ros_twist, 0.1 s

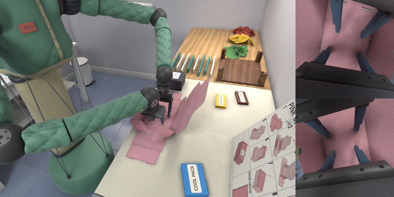R 699 153 27, -9 33 -94, 96 27 0, 59. L 684 218 17, 9 -33 -94, -96 -27 0, 80. Base. Camera 1113 -410 699, -50 62 -61, 80 59 -6

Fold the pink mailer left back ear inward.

right_twist: {linear: {x: 0.006, y: 0.003, z: -0.057}, angular: {x: 0.00, y: 0.00, z: 0.00}}
right_gripper: {position: 0.080}
left_twist: {linear: {x: 0.002, y: 0.000, z: 0.088}, angular: {x: 0.00, y: 0.00, z: 0.00}}
left_gripper: {position: 0.057}
cmd_vel: {linear: {x: 0.000, y: 0.000}, angular: {z: 0.00}}
